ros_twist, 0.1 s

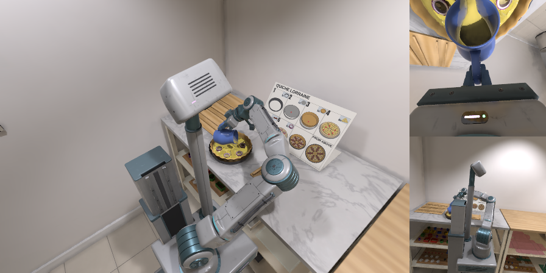R -299 434 151, -62 -35 -70, 49 -87 0, 13. Base. Camera 358 -87 820, -64 40 -65, 60 79 -10

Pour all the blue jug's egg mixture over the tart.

twist: {linear: {x: 0.007, y: 0.003, z: 0.006}, angular: {x: -0.05, y: 0.11, z: 0.00}}
gripper: {position: 0.000}
cmd_vel: {linear: {x: 0.000, y: 0.000}, angular: {z: 0.00}}
